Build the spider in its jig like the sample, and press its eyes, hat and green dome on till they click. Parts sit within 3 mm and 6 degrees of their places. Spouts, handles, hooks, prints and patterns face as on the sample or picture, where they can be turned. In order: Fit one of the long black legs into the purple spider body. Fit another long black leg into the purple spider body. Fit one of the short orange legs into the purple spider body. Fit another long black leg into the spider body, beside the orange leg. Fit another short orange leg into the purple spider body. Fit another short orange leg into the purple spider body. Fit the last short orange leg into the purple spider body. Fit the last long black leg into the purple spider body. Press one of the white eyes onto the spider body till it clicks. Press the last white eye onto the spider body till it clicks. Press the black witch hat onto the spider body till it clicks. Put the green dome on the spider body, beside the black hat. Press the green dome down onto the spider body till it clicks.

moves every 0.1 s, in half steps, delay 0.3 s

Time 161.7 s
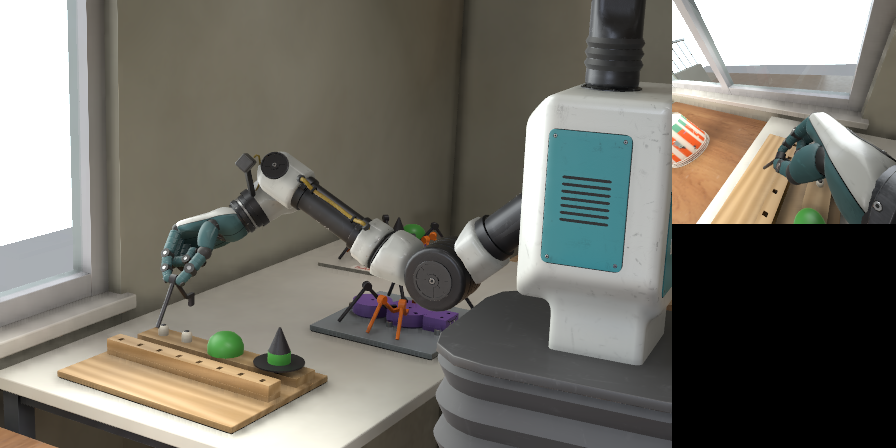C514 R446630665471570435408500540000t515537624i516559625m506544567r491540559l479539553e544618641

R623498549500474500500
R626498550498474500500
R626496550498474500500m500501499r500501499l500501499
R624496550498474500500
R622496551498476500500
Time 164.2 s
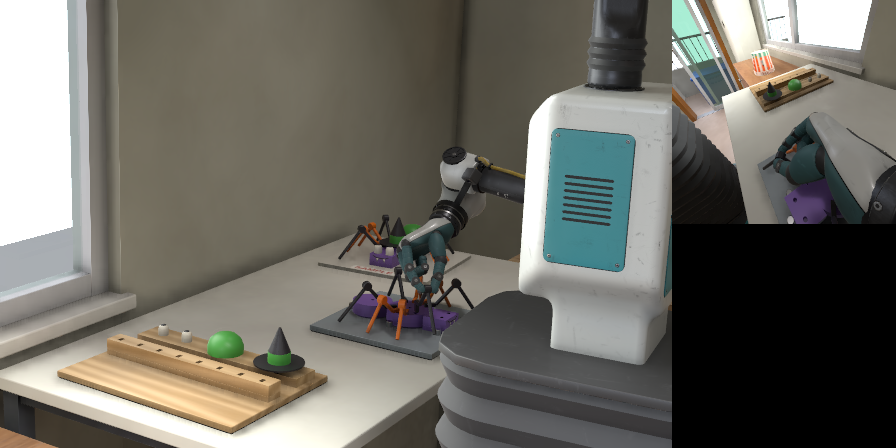C514 R543643704514570430402499479000t515537624i516559625m507545562r490542556l478542551e611602685

R500504498
hold
hold
hold
R500500498t501505498i501494498
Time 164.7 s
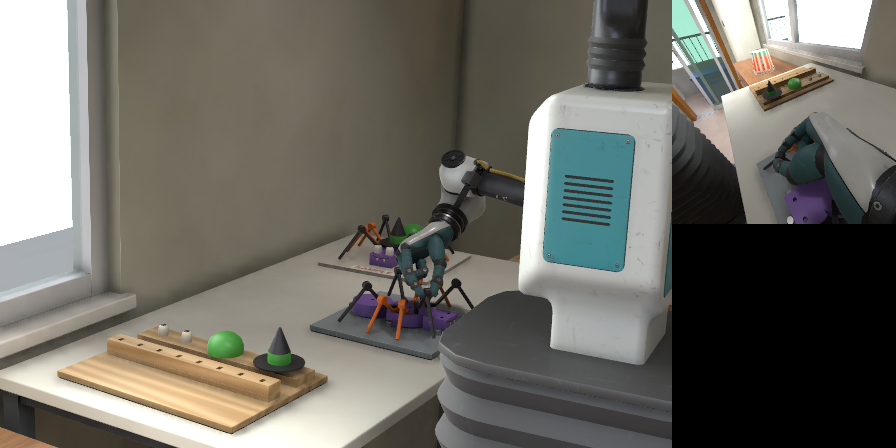C514 R543644704514570430402499479000t516537624i516559625m507545562r490542556l478542551e610603685

Rt499500500i500499500
Rt500498500i500502500
R500498500t500496500i500505500
R497496508504500501500
R494492517510498503500t500497500m500500501
R491490521514498502500t499498500i499500500m500499505r500498503l500499501
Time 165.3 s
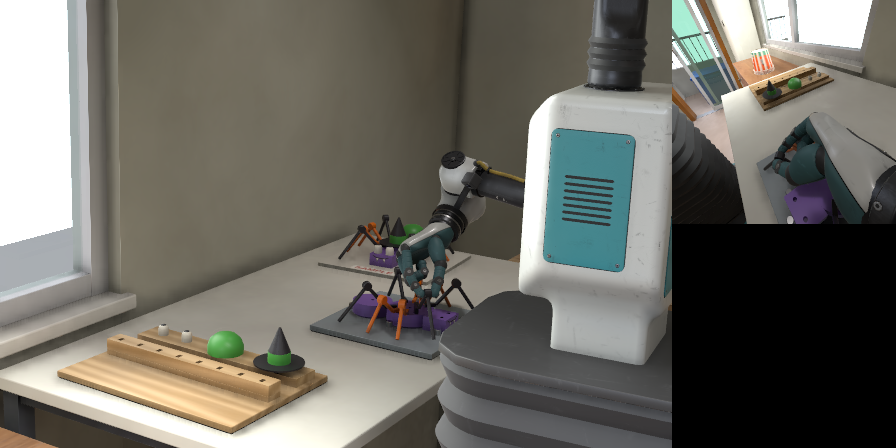C514 R543645704514570430402499479002t516535624i516560625m507545562r490542556l478542551e610603684

R490490519512498502500t499498500m500499506r500498506l501498505
R495494511508498501500i499500500m500499504r500499505l500498504
Rm500498505r500500503l501498504
Rr500501504l500499505
Rm500499504
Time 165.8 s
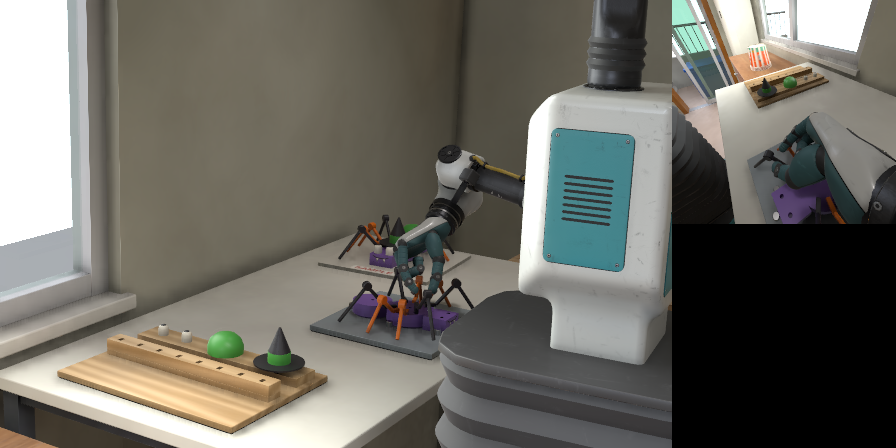C514 R541644709514575436403499478008t515531624i516564625m507544566r490540559l478541552e607603685

hold
R498498502502500500500t500504500i500496500m499501503r500499502
R497500510506500501500
R494502519508498501500t500504500i500496500
R495506521510498501500t500504500i501495500m500501501
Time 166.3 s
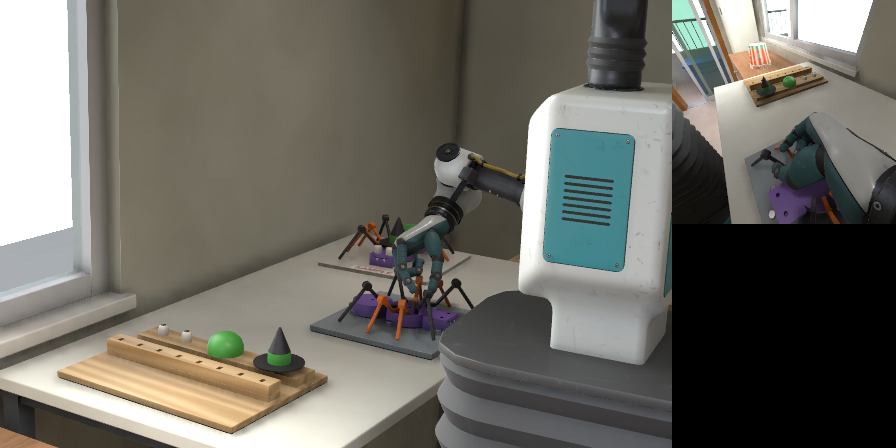C514 R541644710514576437403499477008t515530624i515564625m507542572r490541565l478539559e606603685

R494512519510498501500t500504500
R496516515508498501500t500504500i501495500
R497518506t500504500i500495500
R500520502t500504500i500495500
R502518498502500500500t500504500i500495500
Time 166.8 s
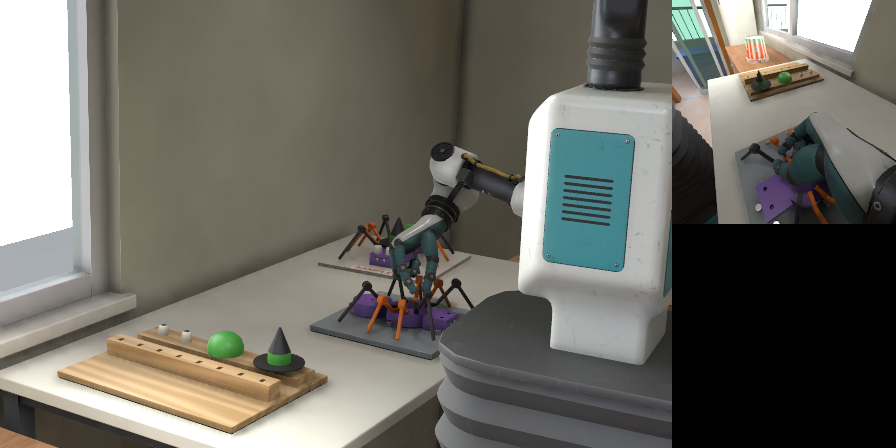C514 R540647715514580442403500476000t515536624i516558625m506544574r490540566l478539559e601604685

R500514498t500501500i500498500
R500512498t501511496i502487495m500500499r500500499l501500499
R500512498t501515495i503485494m500500497r500500497l501501498
R501512496t500511496i502490496
R501514496i502489496m500500497l500501498
